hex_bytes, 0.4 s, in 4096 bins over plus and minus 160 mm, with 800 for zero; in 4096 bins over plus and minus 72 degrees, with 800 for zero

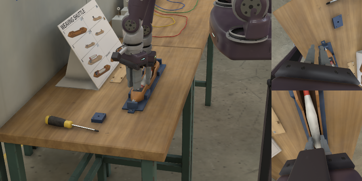R 10 754 1652, 0 100 0, 97 0 -26, 26. L -25 659 1416, 0 100 0, -66 0 75, 18. Base. Camera 793, -1 43 90, 100 3 0

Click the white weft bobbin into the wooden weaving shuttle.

7FD7F378A800800800FEB80C80B807800800800CF4800800800
